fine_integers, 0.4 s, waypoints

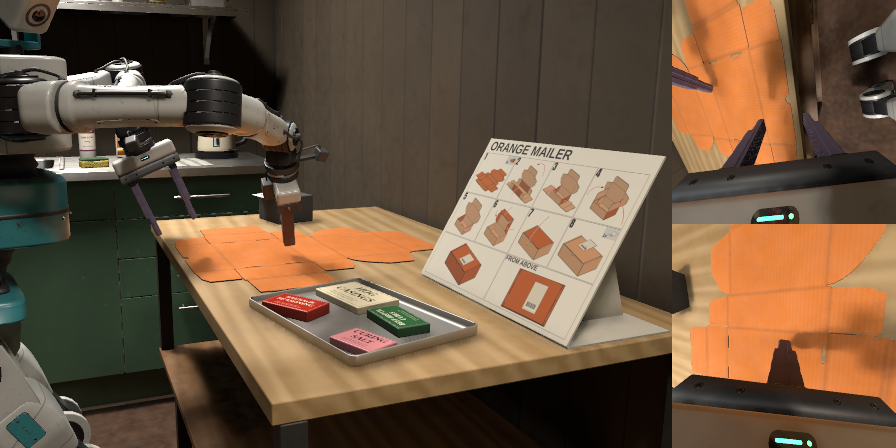R 568 -155 861, 27 36 -89, -27 -86 -43, 0. L 359 -27 900, 37 -7 -93, -91 19 -38, 70. Base. Camera -114 -1413 1169, 53 83 -19, 84 -54 0
56847,-15546,86064,-26726,4527,-2908,0,35886,-2711,90007,-18079,22198,-4332,6975,0,0,0

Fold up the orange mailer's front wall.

56377,-15160,83270,-26700,4541,-2986,23,35581,-2496,88080,-18169,22114,-4317,6975,-3,1,-5
